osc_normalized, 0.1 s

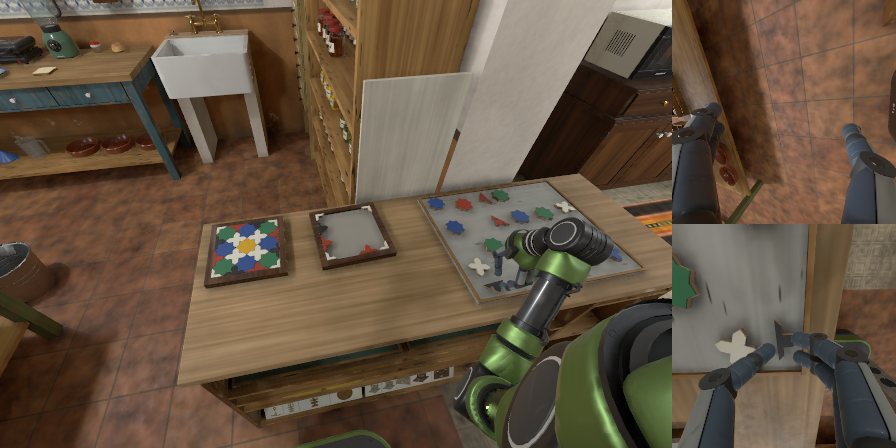R 412 -532 860, -2 0 -100, -100 -6 2, 18, tips 0 -18 146, 12 17 147, -12 17 146. L 166 491 651, 13 42 -90, -27 -85 -44, 126, tips 0 75 145, 12 -74 147, -12 -74 146. Base. Head -12 47. Camera 110 -17 1499, 67 -14 -73, -21 -98 0

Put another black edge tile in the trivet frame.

[-0.005, 0.006, -0.009, 0.000, 0.000, 0.000, 0.71, 0.000, 0.000, 0.000, 0.000, 0.000, 0.000, 0.000, 0.000, 0.000, 0.000, 0.000, 0.000, 0.000, 0.000, 0.000, -1.00, 0.000, 0.000, 0.000, 0.000, 0.000, 0.000, 0.000, 0.000, 0.000, 0.000, 0.000, 0.000, 0.000, 0.000]
